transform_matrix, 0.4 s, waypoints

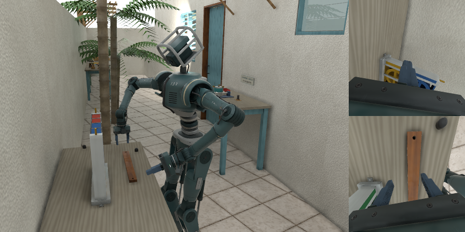R 329 -340 137, -1 0 -100, -100 0 1, 67. L 400 345 232, 91 -24 -34, 33 -9 94, 0. Base. Camera 850 1511 865, -43 -86 -27, -89 45 0
right matrix: 0.004 -1.000 -0.007 0.329 -1.000 -0.004 0.002 -0.340 -0.002 0.007 -1.000 0.137; gripper: 0.067
left matrix: 0.256 0.325 0.910 0.400 0.967 -0.091 -0.240 0.345 0.005 0.941 -0.338 0.232; gripper: 0.000
base: 0.000 0.000 0.000

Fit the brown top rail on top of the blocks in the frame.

right matrix: 0.007 -1.000 -0.006 0.320 -1.000 -0.007 0.002 -0.350 -0.002 0.006 -1.000 0.107
left matrix: 0.256 0.325 0.910 0.400 0.967 -0.091 -0.240 0.346 0.005 0.941 -0.338 0.232
